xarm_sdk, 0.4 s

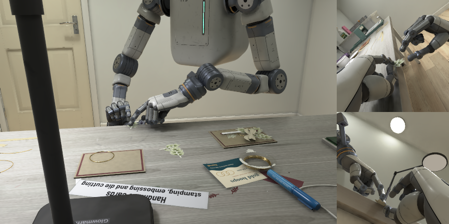R 360 -49 1, 51 86 -1, 0 1 100, 8, tips 15 30 124, 15 63 125, 7 44 74, -10 40 66, -22 39 59. L 354 41 -12, 24 -22 -95, -71 63 -32, 0, tips 33 -78 95, 29 -110 121, 6 -41 64, -10 -38 59, -22 -37 55. Camera 904 551 296, -73 -60 -32, -63 78 -2
right.set_servo_cartesian([359.9, -49.1, 0.8, 90.5, 0.3, 149.5])
right.set_gripper_position(71)
right.move_thumb(14.6, 30.4, 124.1)
right.move_index(15.1, 63.3, 125.4)
right.move_middle(6.6, 43.6, 74.0)
right.move_ring(-9.9, 40.0, 65.8)
right.move_little(-21.6, 39.0, 59.5)
left.set_servo_cartesian([353.9, 41.4, -11.9, -161.0, -0.3, -131.7])
left.set_gripper_position(0)
left.move_thumb(33.0, -78.0, 94.7)
left.move_index(29.4, -109.7, 121.3)
left.move_middle(5.8, -40.6, 63.6)
left.move_ring(-9.9, -37.7, 58.7)
left.move_little(-22.0, -37.4, 54.6)

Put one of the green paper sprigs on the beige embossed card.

right.set_servo_cartesian([365.0, -28.1, 1.7, 90.5, 0.3, 149.5])
right.set_gripper_position(15)
right.move_thumb(14.6, 34.4, 124.1)
right.move_index(15.1, 58.3, 125.3)
right.move_middle(6.5, 43.7, 74.1)
right.move_little(-21.2, 39.0, 59.1)
left.set_servo_cartesian([354.2, 41.5, -11.9, -161.1, -0.2, -131.6])
left.move_thumb(33.0, -77.9, 94.7)
left.move_index(29.1, -108.4, 121.9)
left.move_ring(-9.9, -37.7, 58.6)
left.move_little(-21.7, -37.7, 55.1)
